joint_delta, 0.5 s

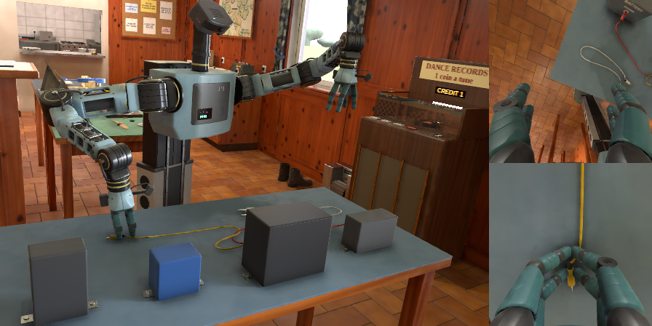R joints 101 130 -122 128 76 -73 29, 225 -453 18, 5 11 -99, 88 -48 -1, 0, tips 19 -4 131, 19 6 132, -19 11 131, -19 -11 131. L joints 113 49 -83 83 -77 115 -52, 487 277 359, 0 0 -100, 0 -100 0, 112, tips 19 66 131, 19 -66 131, -19 -66 131, -19 66 131. Torso joints 724. Base. Camera 1101 -1117 571, -56 77 -29, 79 61 9

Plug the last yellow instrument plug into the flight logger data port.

R508512521512509473498500t500504498i500493497m500494498r500507498 L500501500501500500500500 B500500500
